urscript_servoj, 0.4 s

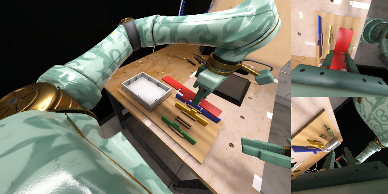R joints 85 59 -80 118 -60 60 -50, 391 -83 183, -20 87 -45, -89 2 45, 30. L joints 108 27 -82 107 144 -124 30, 434 83 208, 1 1 -100, -100 9 -1, 37. Torso joints 295. Base. Head 46 48. Camera 139 56 468, 47 48 -74, 72 -70 0
servoj([1.4826, 1.0294, -1.4001, 2.0627, -1.0435, 1.0436, -0.8769]) # right
rq_move(185) # right
servoj([1.8850, 0.4726, -1.4243, 1.8715, 2.5169, -2.1653, 0.5169]) # left
rq_move(169) # left
set_torso([0.295])
set_base([0.000, 0.000, 0.0000])
set_head([0.7975, 0.8384])

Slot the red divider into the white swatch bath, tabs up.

servoj([1.2250, 0.9756, -1.2847, 2.0877, -0.7291, 0.6449, -0.3324]) # right
servoj([1.8902, 0.4723, -1.4246, 1.8708, 2.5217, -2.1669, 0.5181]) # left
rq_move(192) # left
set_torso([0.293])
